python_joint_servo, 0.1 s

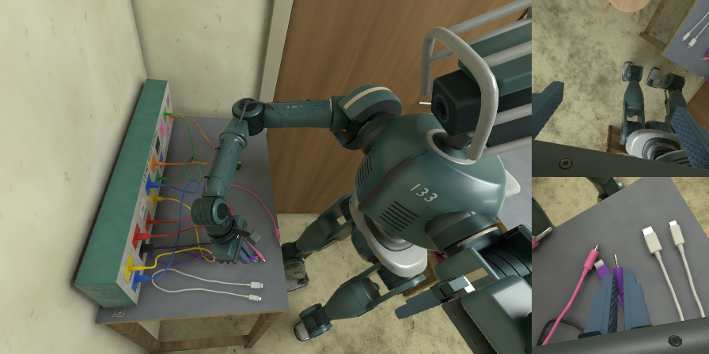R joints 79 23 -91 83 109 -83 -92, 419 -30 65, -40 25 -88, 52 85 1, 8. L joints 158 52 -117 98 -47 112 -135, 340 280 444, 0 0 -100, 0 -100 0, 110. Torso joints 414. Base. Camera 560 214 740, -33 -56 -76, -93 34 15
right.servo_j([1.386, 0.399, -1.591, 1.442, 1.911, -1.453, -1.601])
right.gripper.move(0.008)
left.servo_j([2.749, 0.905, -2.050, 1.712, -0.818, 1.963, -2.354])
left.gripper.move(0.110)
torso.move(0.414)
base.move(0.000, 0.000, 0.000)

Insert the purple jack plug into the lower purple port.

right.servo_j([1.450, 0.588, -1.538, 1.582, 1.951, -1.419, -1.370])
right.gripper.move(0.000)
